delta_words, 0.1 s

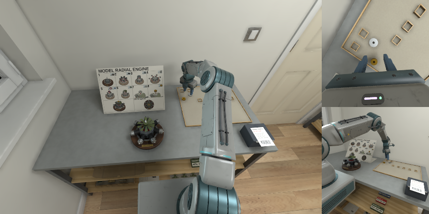R 196 691 775, 14 98 14, 72 -1 -69, 48. Base. Head -5 48. Camera 767, 0 74 67, 100 0 0

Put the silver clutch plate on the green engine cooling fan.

R right 22 down 14 away 28 tipaway 1 ccw 6 B500500500 E500500
